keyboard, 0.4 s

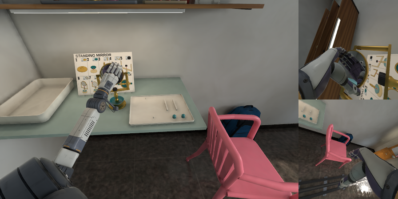R 434 264 53, 0 100 0, 44 0 90, 96, tips 15 -12 123, 21 106 124, 4 106 125, -13 107 122, -28 104 102. L -217 343 713, -23 0 97, -70 70 -17, 96, tips 17 26 116, 22 -119 116, 4 -119 119, -12 -114 118, -28 -110 98. Base. Head 36 36. Camera 568, 0 59 81, 100 0 0

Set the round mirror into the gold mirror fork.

L> f4
